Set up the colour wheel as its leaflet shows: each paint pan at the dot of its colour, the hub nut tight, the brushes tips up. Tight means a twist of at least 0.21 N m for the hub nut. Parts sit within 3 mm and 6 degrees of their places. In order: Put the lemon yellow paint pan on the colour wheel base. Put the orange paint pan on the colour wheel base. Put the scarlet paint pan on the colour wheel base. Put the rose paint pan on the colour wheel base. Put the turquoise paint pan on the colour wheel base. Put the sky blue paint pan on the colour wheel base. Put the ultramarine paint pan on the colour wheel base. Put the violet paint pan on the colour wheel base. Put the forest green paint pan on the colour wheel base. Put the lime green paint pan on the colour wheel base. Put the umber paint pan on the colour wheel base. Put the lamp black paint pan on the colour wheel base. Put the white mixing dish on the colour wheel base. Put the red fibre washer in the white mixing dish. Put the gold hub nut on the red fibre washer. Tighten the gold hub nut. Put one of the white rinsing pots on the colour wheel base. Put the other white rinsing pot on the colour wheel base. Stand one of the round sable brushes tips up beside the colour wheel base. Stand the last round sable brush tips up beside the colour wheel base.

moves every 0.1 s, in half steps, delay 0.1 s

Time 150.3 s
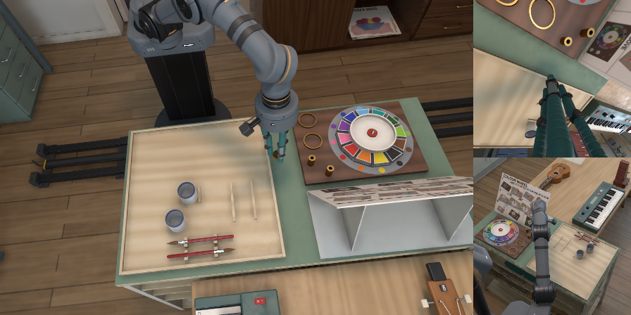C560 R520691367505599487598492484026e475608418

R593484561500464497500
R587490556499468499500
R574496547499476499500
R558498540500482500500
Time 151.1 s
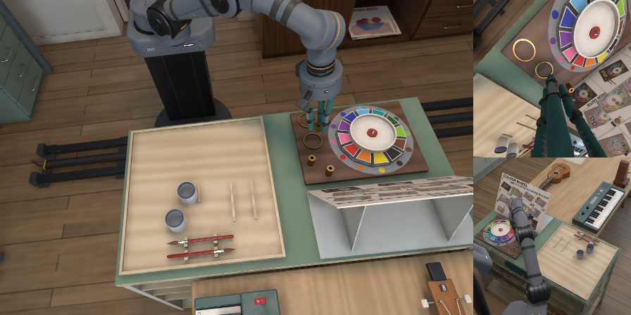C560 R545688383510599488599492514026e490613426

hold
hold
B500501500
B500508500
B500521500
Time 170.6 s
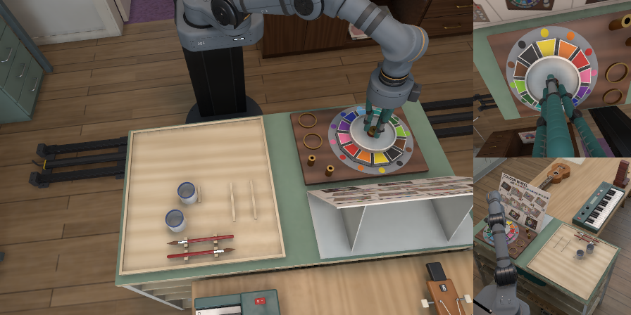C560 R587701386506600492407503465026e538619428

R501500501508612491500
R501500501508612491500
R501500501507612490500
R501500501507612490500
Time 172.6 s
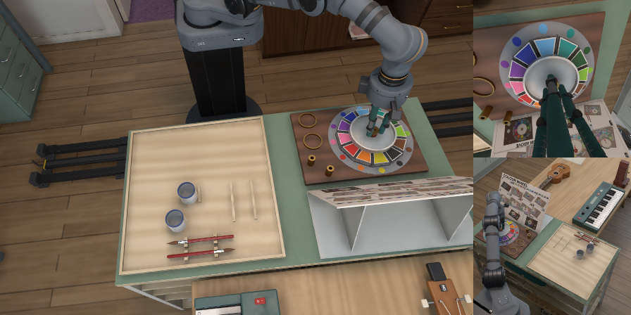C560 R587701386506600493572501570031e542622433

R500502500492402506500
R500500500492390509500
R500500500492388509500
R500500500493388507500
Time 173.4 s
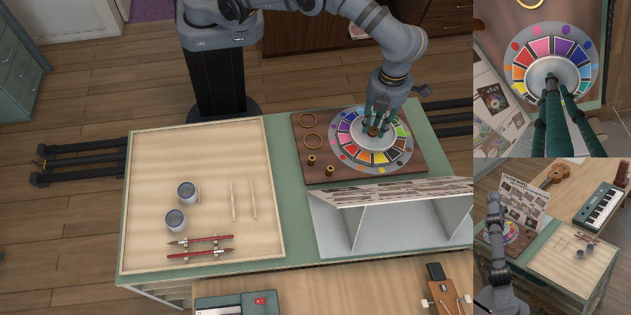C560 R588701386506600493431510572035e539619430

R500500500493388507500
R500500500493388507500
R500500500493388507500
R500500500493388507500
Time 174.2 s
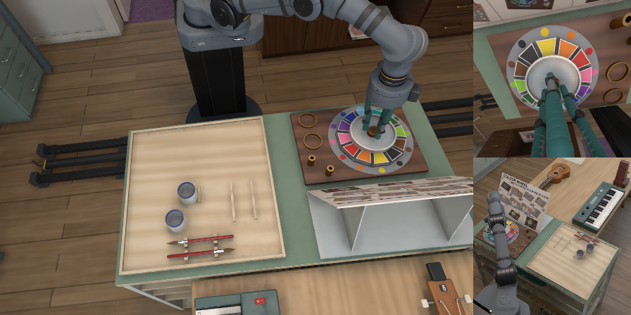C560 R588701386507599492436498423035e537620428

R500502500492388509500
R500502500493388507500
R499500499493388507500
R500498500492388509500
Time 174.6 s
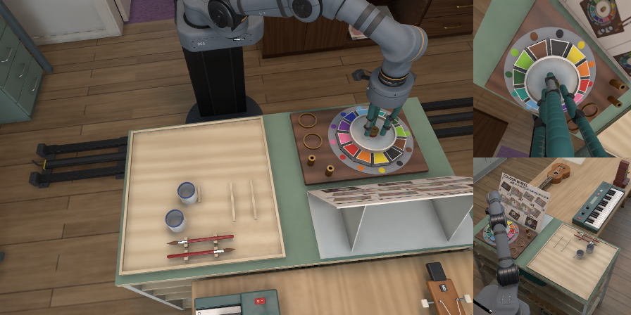C560 R587701386506600493515492402035e536621427

R501500501492388509500
R499500501492388509500
R499500499493388507500
R500500500493386507500
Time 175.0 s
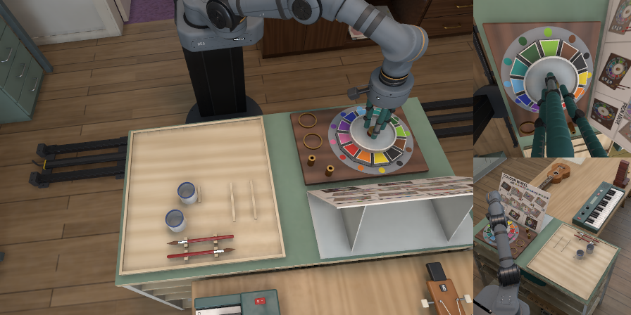C560 R587701386506600492584491446035e536622426

R500502500493390507500
R500500500492412506500
R499500499494438503500
R500500500497468503500
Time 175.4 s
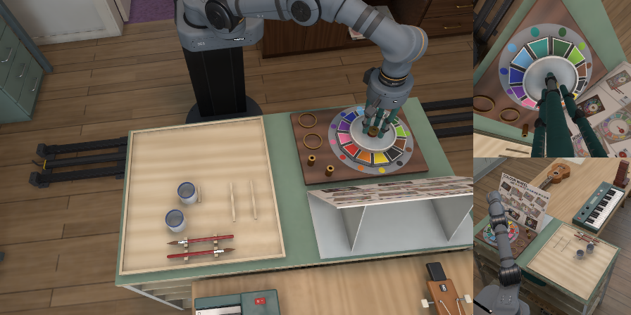C560 R587701386506599492599495516035e536622426

hold
R501500501
R500500500500500500500
hold
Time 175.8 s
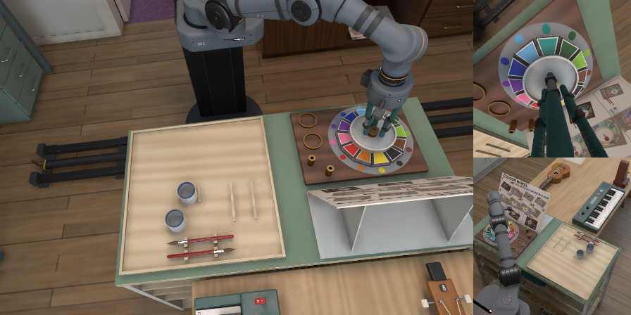C560 R587701386506600492597496524035e536622426

R500500500
R501500501501504499465
R501500501501516499500
R500500500503536497500
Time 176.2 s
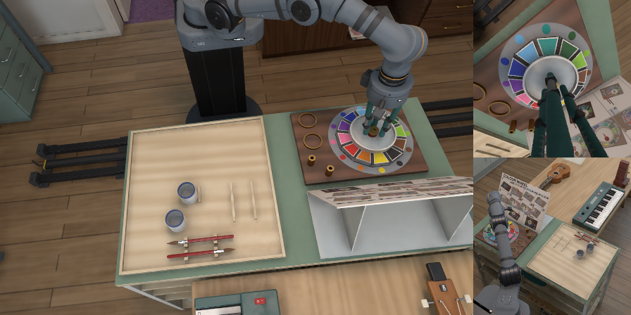C560 R588701386506600493597495522031e536622426

R501500501504568496500
R501500501507598493500
R501500501508610491500
R501500501508612491500
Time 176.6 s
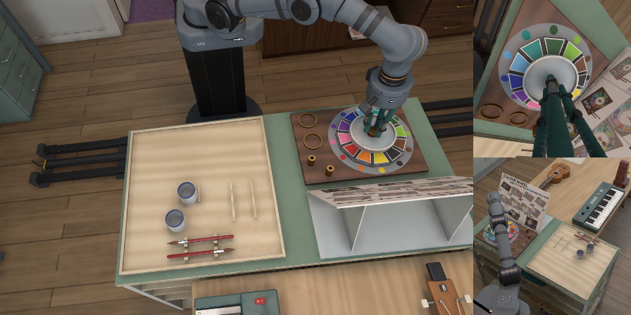C560 R587701386506600492594492466026e536621427

R501500501508612491500
R501500501508612491500
R501500501510614490500
R501500501510614490500
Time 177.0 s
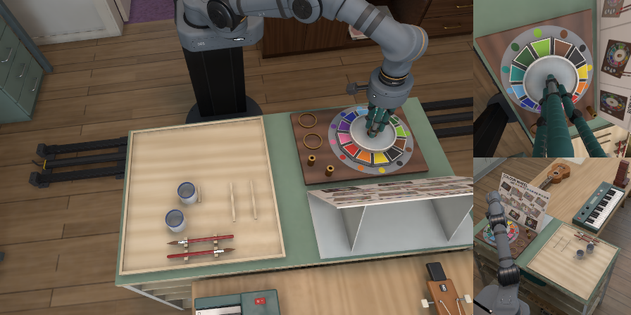C560 R587701386505600492537491407026e537621427

R501498501508612491500
R501498501508612491500
R501498501507612490500
R503498500507612490500
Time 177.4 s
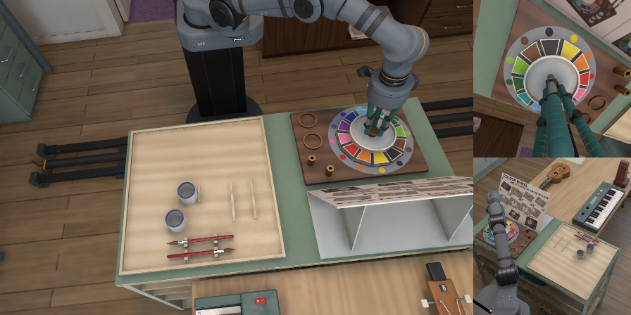C560 R587701386505600493455496411026e538620428

R501498499508614491500
R501498499507614490500
R501500499507612490500
R501500499507612490500
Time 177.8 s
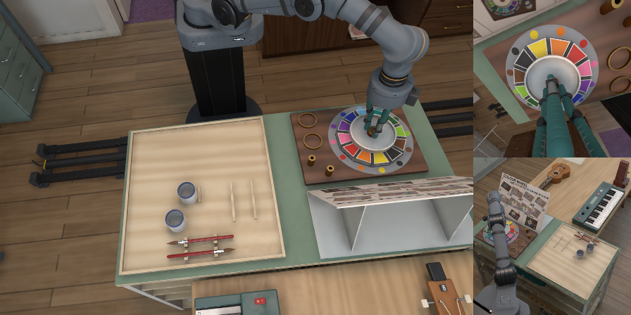C560 R587701386506600493403504475026e538620429

R501500499508612491500
R501500499508612491500
R501500499508614491500
R500500500508614491500
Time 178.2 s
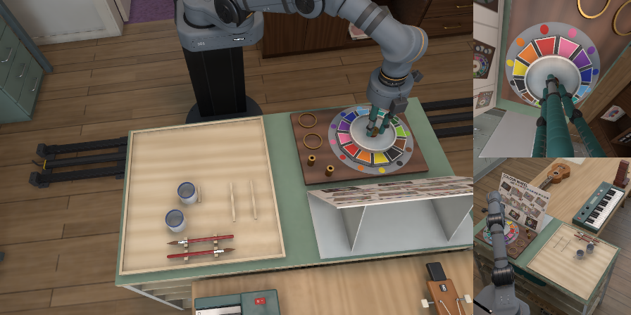C560 R587701386506600493417509555026e539619430

R500500500508612491500
R500500500508612491500
R500500500508612491500e509504514
R500500500507612493500
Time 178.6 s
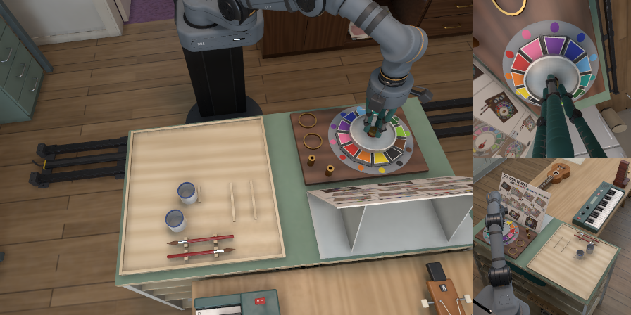C560 R588701386506600493487508599026e541620432

R500500500507612493500
R500502500507608493500
R500500500507588493500
R500500500505564494500
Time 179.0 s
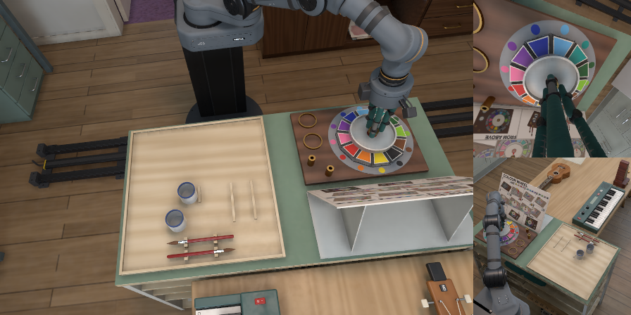C560 R588701386506600492562502578026e542621433

R500500500503534497500
hold
hold
R499500501499484501510
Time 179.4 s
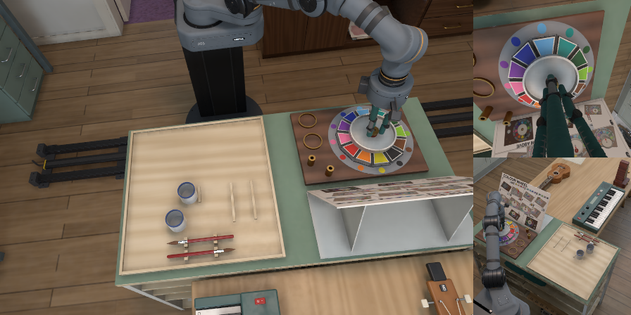C560 R588701386506600493578500563026e542622433

R499500501497462503509
R500500500496430504500
R501500499492402506500
R500500500492390506500
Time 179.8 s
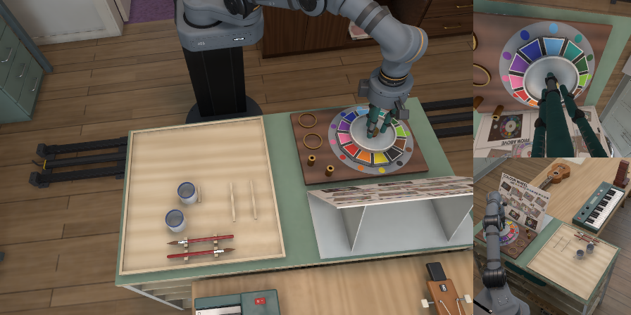C560 R587701386506600493548504587035e542620433

R500498500493388507500
R499498499492386509500
R500502500492386509500
R500500500493388507500
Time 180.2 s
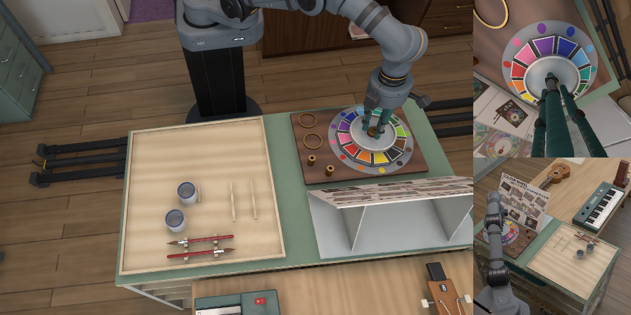C560 R587701386506600492456509590035e540619431

R500500500493388507500
R501500499493388507500
R500500500493388507500
R500500500493388507500
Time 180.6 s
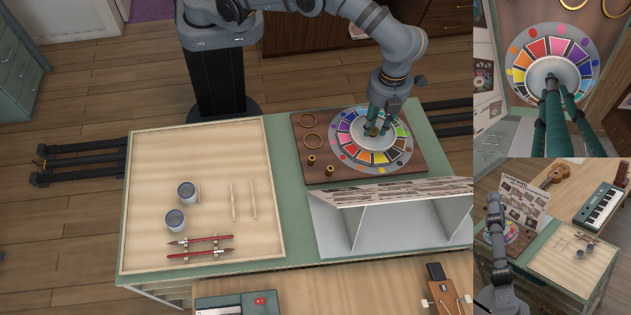C560 R587701386506600492404508527035e539619429

R500500500493388507500
R500500500493388507500
R500500500493388507500
R500500500493388507500
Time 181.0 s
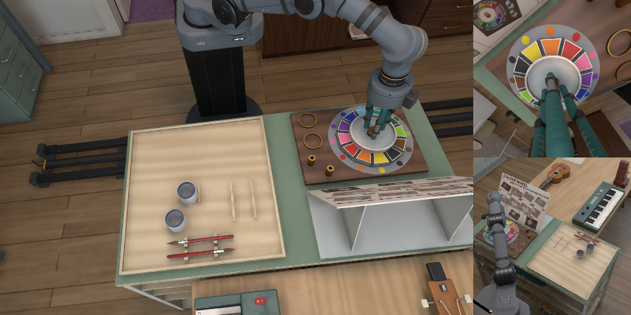C560 R587701386506600492411502455035e538620428

R500500500493388507500
R500500500493388507500
R500500500493386507500
R500500500492388509500
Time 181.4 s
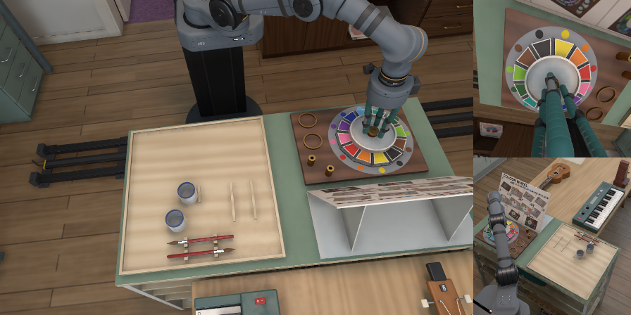C560 R588701386506600493474495404035e537621427

R500500500492388509500
R500500500493388507500
R499500499493388507500
R499502501493386507500
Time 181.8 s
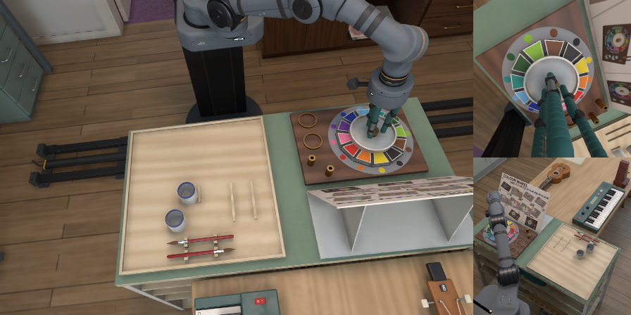C560 R588701386506600493554491417035e537621427

R499500501490386507500
R500500500490388507500
R500500500493392507500
R501500499495412506500
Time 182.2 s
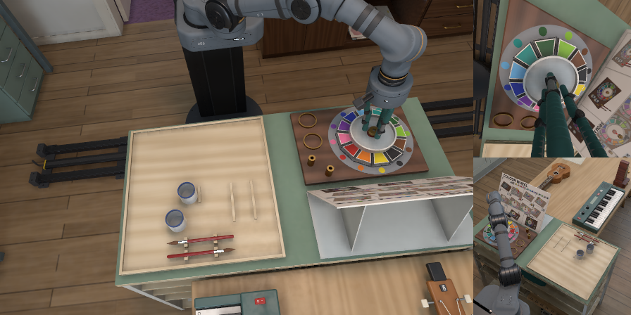C560 R587701386506599492599493486035e536622426

R500500500496438504500
R500500500497468503500
hold
hold
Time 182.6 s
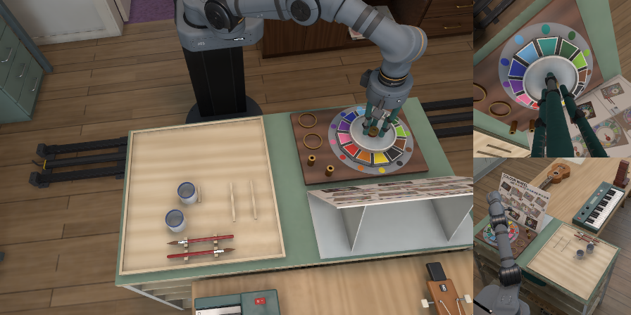C560 R587701386506600492597496525035e536622426

R500500500500500500500
hold
hold
R501500501501518499465
R500500500503538497500
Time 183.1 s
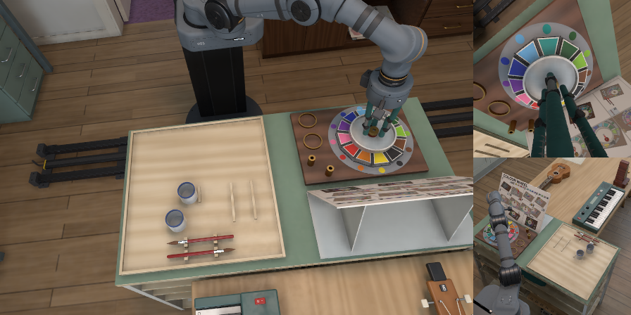C560 R587701386506600492597496523035e536622426

R500500500504564496500
R500500500505588494500
R500500500507598493500
R500500500507600493500
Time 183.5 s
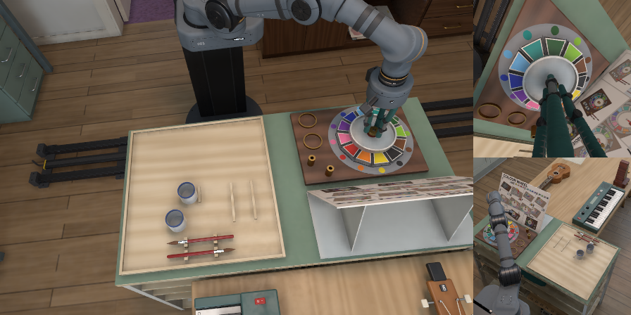C560 R588701386506600492595492471026e536621427

R500500500508602491500
R500500500508602491500
R500500500508600491500
R500500500508600491500
